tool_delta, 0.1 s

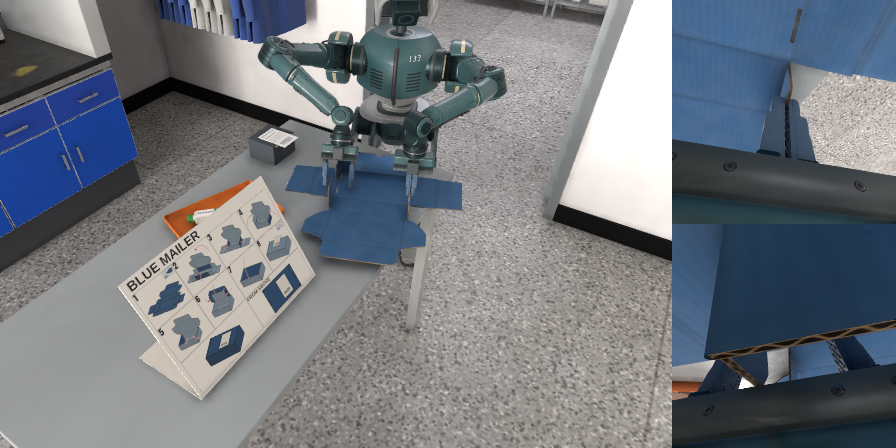R 3 946 1290, -8 87 -48, 99 0 -17, 70. L 217 889 1172, -1 99 -12, 98 -1 -19, 2. Base. Camera 964, 0 66 76, 100 0 0

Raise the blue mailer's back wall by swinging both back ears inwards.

R506499508500499500501 L510500498500483501498 B500500500
